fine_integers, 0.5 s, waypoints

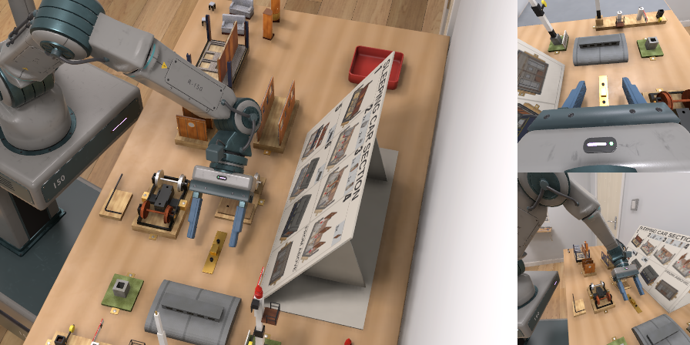R 582 -65 47, 26 -77 -58, -95 -32 0, 68. Camera 1103 -671 1190, -36 52 -77, 83 55 -1
58199,-6516,4665,19441,-13984,10104,6812

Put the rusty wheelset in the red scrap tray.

50605,-6165,8410,19412,-14079,10085,6812
